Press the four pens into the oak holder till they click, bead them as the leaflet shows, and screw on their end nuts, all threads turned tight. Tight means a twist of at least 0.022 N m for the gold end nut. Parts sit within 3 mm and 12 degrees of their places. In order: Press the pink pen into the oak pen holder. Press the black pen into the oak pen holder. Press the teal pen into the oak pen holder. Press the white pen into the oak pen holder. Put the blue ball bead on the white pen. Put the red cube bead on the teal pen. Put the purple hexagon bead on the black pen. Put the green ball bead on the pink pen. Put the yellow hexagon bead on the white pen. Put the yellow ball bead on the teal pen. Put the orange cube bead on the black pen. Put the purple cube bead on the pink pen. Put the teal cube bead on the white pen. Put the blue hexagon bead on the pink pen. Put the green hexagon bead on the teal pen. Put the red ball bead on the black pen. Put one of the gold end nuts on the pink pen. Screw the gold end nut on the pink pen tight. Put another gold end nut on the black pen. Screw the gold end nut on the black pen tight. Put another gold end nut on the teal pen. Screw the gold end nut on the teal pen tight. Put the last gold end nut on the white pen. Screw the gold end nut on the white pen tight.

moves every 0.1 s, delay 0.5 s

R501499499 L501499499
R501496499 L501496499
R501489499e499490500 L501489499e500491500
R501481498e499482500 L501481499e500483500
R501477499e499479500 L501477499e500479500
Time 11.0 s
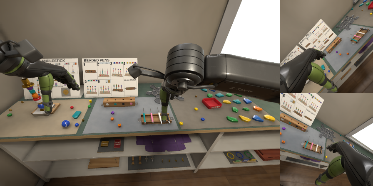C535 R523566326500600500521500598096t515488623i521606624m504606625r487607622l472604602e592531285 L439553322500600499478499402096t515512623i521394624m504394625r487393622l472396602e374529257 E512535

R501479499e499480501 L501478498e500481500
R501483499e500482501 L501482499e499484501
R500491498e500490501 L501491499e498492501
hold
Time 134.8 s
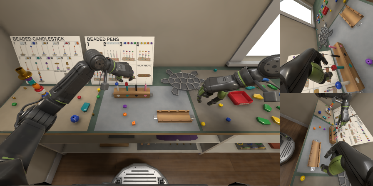C550 R569595320499600499406499535012t515528624i515566626m506544574r490540566l479539559e632543251 L481605362492592539402500481017t515475624i515431625m506455568r490459560l478460555e410588295 E500550

L494533474485506498500
L495533477486505499500l500500501
L496530486491503499500m500500501l500501501
L498524494
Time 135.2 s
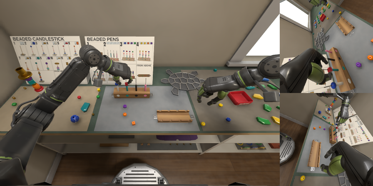C550 R569595320499600499406499535012t515528624i515566626m506544574r490540566l479539559e632543251 L479605353496597525401499488018t515476624i515430625m506456571r490459565l478460557e408587294 E500550

L499517497
L499510499
L499504499
hold
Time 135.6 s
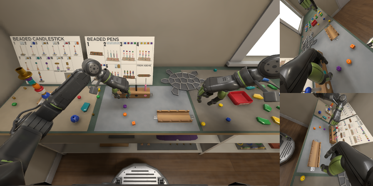C550 R569595320499600499406499535012t515528624i515566626m506544574r490540566l479539559e632543251 L477621341500600502400500497018t515476624i515430625m506456573r490459566l479460559e406593289 E500550

hold
L502503500
L504507500
L503511499
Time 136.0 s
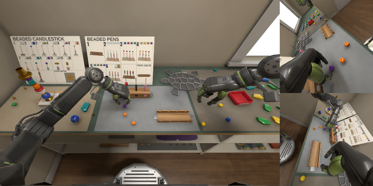C550 R569595320499600499406499535012t515528624i515566626m506544574r490540566l479539559e632543251 L477629340501600500400501498018t515476624i515430625m506456573r490459566l479461559e407596286 E500550

L501513499
L500511499
L499506499
L499502499
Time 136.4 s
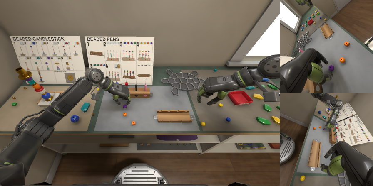C550 R569595320499600499406499535012t515528624i515566626m506544574r490540566l479539559e632543251 L477630340500600500400500498018t515476624i515430625m506456573r490459566l479461559e407596286 E500550

hold
hold
Lt500496500i500505500
hold
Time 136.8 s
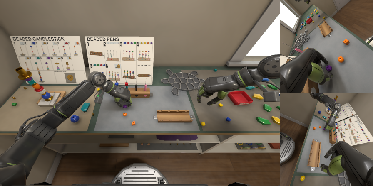C550 R569595320499600499406499535012t515528624i515566626m506544574r490540566l479539559e632543251 L478635340500600500400500498018t515476624i515430625m506456574r490459566l479461559e408598285 E500550

Lt500496500i500505500
Lt500496500i500506500
Li500506500
Lt500497500i500507499
Lt500497500i501507499
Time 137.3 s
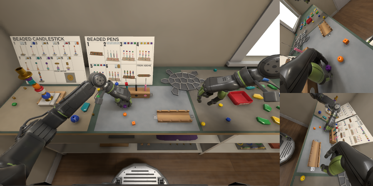C550 R569595320499600499406499535012t515528624i515566626m506544574r490540566l479539559e632543251 L478636340501600500400501498017t515476624i515430626m506456574r490459566l479461559e408598285 E500550

Lt500501500i501502499
Lt500496499i501506499
Lt500493498i501508498m500500497r500500497l501500497
hold
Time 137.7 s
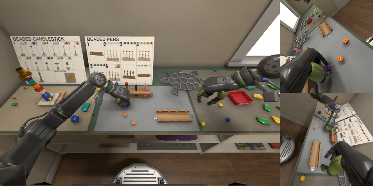C550 R569595320499600499406499535012t515528624i515566626m506544574r490540566l479539559e632543251 L478636340501600500400501498010t515471624i515436626m506456574r490459566l479461559e408598285 E500550

Lt501493498i501508498m500500497
Lm500500497r500500497l501500497
Lm500500497
Lm500500497r500500497
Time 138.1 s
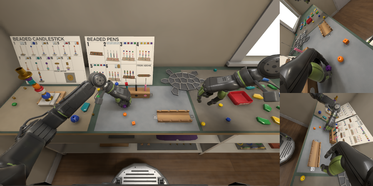C550 R569595320499600499406499535012t515528624i515566626m506544574r490540566l479539559e632543251 L478636340501600500400501498008t515471624i516439625m506456574r490459566l479461559e408598285 E500550

L499494499m500500497r500500497l500499498
L499484499
L501471501501499500500m500500497r499499498
L503460504500498500500
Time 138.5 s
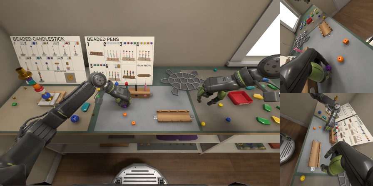C550 R569595320499600499406499535012t515528624i515566626m506544574r490540566l479539559e632543251 L478636340501600500400501498007t515469624i516439626m506456570r490460562l479461556e408598285 E500550

L508456510500494500500l500499499
L513459517500488500500
L516464522500484500500r500499499
L518466525500483500500
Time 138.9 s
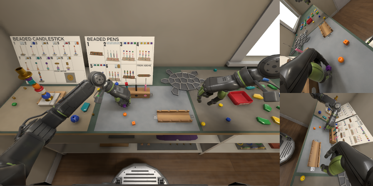C550 R569595320499600499406500535012t515528624i515566626m506544574r490540566l479539559e632543251 L478633340500600500400500498007t515470624i516440626m507455567r491460559l479460553e408598286 E500550

L519466526501483500500
L519466526501483500500
L516471524501485500500
L513481520501487500500
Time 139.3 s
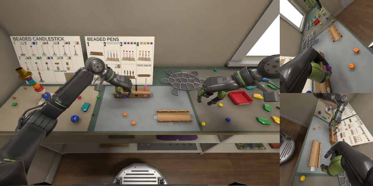C550 R569595320499600499406499535012t515528624i515566626m506544574r490540566l479539559e632543251 L482616345500600500401500487007t515470624i516440626m507455565r490459558l479459552e410591293 E500550

L509492513500491500500
L503501505
L499505500501499500500
hold
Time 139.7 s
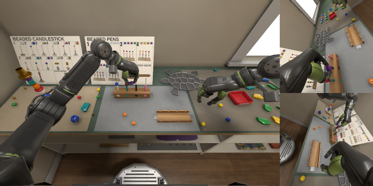C550 R569595320499600499406500535012t515528624i515566626m506544574r490540566l479539559e632543251 L490601357500600500407500462007t515470624i516440626m507455565r490458557l479459552e419583302 E500550

hold
hold
L500501499
L500502499
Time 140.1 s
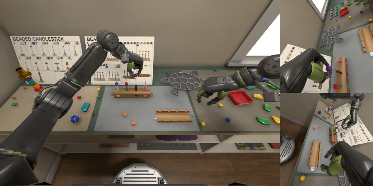C550 R569595320499600499406499535012t515528624i515566626m506544574r490540566l479539559e631543251 L495597363499600499413499450007t515470624i516440626m507455565r490458557l479459552e425580305 E500550

L500501499
hold
hold
L499501499
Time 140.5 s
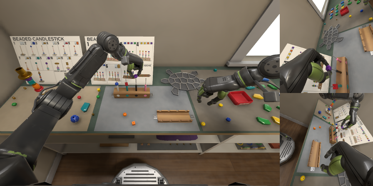C550 R569595320499600499406499535012t515528624i515566626m506544574r490540566l479539559e632543251 L495598363499600500414500450007t515470624i516440626m507455565r490458557l479459552e425580305 E500550

L498504498
L498508498
L499511499
L499515500
L499518500
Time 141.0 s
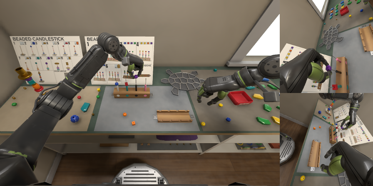C550 R569595320499600499406499535012t515528624i515566626m506544574r490540566l479539559e632543251 L495599363499600500413500450007t515470624i516440626m507455565r490458557l479459552e425581305 E500550

L499519499
L499518499
L499513499
L499507499
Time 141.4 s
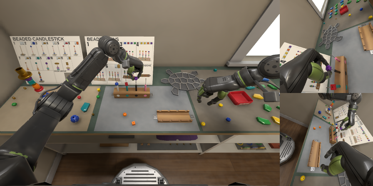C550 R569595320499600499406499535012t515528624i515566626m506544574r490540566l479539559e632543251 L495602363499600500413499450007t515470624i516440626m507455565r490458557l479459552e424583304 E500550

L499502499
hold
hold
L499500499500499500500t501497499i500503499
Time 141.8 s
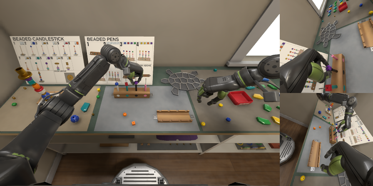C550 R569595320499600499406499535012t515528624i515566626m506544574r490540566l479539559e632543251 L495611363499600500413499450007t515470624i516440626m507456565r490458557l479459552e424587302 E500550

L499500499500497500500t500501500i500501500
Lt500502500i500498500
Lt500504500i500495500
L499499499t500506500i500491499m500500502r500500502l500501502
Lt500505500m500499504r500502503
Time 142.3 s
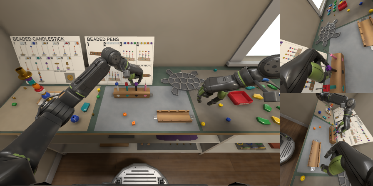C550 R569595320499600499406499535012t515528624i515566626m506544574r490540566l479539559e632543251 L495613363499600500413500450007t515470624i516440626m507456565r490458557l479459552e424588301 E500550

Lt500501500i499496500m500500504r500501506l500501505
Lm500500506
L499492499500501499500t500501500i500499500m500501503r500500504
L499481499500502499500i500499500l500500502
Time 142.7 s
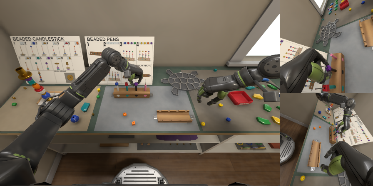C550 R569595320499600499406499535012t515528624i515566626m506544574r490540566l479539559e632543251 L495613363499600500415499448011t515472624i516438626m507456565r490458557l479459552e424588301 E500550

L496470495500502500500m499500502r500500502
L491462488r500500502l500500502
L482470478l501500501
L473491468m500500502
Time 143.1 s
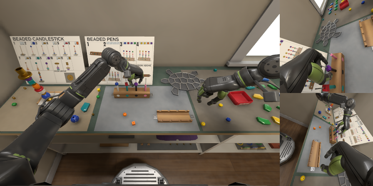C550 R569595320499600499406499535012t515528624i515566626m506544574r490540566l479539559e632543251 L495613363499600500415499448018t515476624i515430625m507456569r490459563l478460556e424588301 E500550

L465508467
L459515473
L455518484499501499500
L454519498
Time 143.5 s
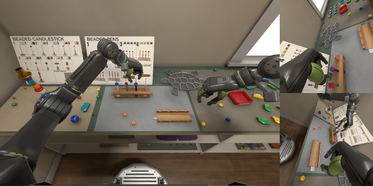C550 R569595320499600499406499535012t515528624i515566626m506544574r490540566l479539559e632543250 L493601361500600500414500450019t515477624i515429625m506456572r490460565l478460559e422583303 E500550

L454519507
L453519511
L453518512
L453518512
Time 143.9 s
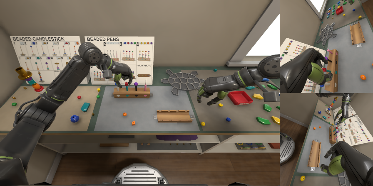C550 R569595320499600499406499535012t515528624i515566626m506544574r490540566l479539559e632543251 L479602348500600501414500449020t515477624i515429625m506456574r490460566l479460559e407587294 E500550

L454519513
L456522512
L466522509
L482523504
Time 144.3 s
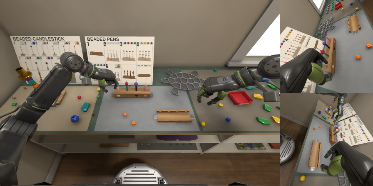C550 R569595320499600499406499535012t515528624i515566626m506544574r490540566l479539559e632543251 L459611350501600500413500450020t515477624i515429625m506456574r490460566l479460559e396589284 E500550

L494520501
L499513500
L500507499
hold
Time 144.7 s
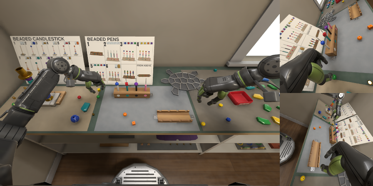C550 R569595320499600499406500535012t515528624i515566626m506544574r490540566l479539559e632543251 L439620356501600500413500450020t515477624i515429625m506456574r490460566l479460559e391588279 E500550

hold
hold
hold
hold
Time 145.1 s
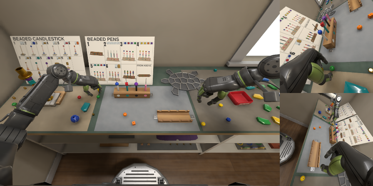C550 R569595320499600499406500535012t515528624i515566626m506544574r490540566l479539559e632543251 L434629357500600500413500450020t515477624i515429625m506456574r490460566l479460559e392590277 E500550

L501498500
hold
L500499499
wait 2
L501503499
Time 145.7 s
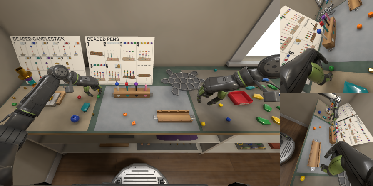C550 R569595320499600499406500535012t515528624i515566626m506544574r490540566l479539559e632543251 L434630357500600500413500450020t515477624i515429625m506456574r490460566l479460559e392591277 E500550

L502507499
L501511499
L500513499
L500511499
L500506499
L500502499
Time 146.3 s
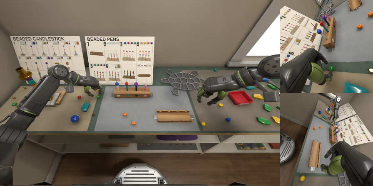C550 R569595320499600499406500535012t515528624i515566626m506544574r490540566l479539559e632543251 L434630357500600500413500450020t515477624i515429625m506456574r490460566l479460559e392591277 E500550

hold
hold
hold
Lt500496501i500505500
